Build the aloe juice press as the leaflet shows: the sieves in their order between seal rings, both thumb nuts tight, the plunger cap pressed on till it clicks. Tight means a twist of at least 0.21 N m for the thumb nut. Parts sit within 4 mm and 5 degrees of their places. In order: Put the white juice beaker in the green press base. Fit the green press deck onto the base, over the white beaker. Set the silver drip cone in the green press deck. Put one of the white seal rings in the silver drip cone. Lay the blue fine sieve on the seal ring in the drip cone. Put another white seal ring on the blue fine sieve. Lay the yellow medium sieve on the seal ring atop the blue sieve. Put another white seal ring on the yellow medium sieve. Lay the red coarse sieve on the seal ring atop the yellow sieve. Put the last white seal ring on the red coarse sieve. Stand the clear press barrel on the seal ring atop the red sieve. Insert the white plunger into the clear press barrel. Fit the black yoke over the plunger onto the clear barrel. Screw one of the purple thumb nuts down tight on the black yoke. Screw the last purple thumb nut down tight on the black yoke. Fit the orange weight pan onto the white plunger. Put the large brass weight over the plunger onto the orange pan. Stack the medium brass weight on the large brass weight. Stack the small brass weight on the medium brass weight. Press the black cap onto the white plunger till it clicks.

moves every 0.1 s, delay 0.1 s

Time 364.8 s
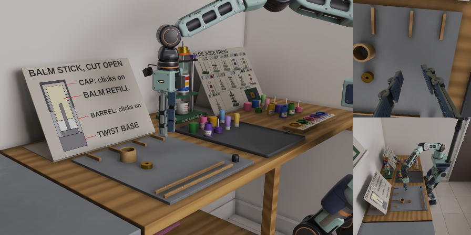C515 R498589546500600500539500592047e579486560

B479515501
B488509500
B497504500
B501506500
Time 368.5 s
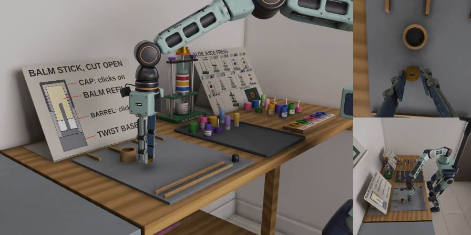C515 R484597516499600500538500592033e563490529

R500488500
R500495500
hold
hold
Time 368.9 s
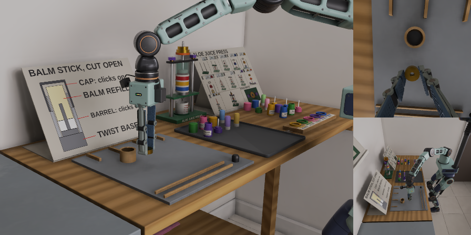C515 R484592516500600500538500592033e564487529

hold
hold
hold
R500500501
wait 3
R501488504
R502475508
R504463517
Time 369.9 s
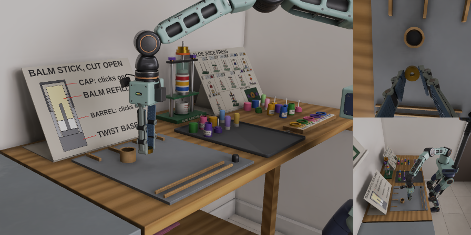C515 R484590517500600500538500592033e565486530

R506457525
R508456530
R508458532
R508459534
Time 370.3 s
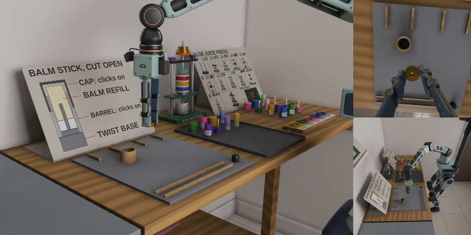C515 R486572527499600500539500592033e570473536

R508459535
R508459535
R508461536500500499500
R509462538
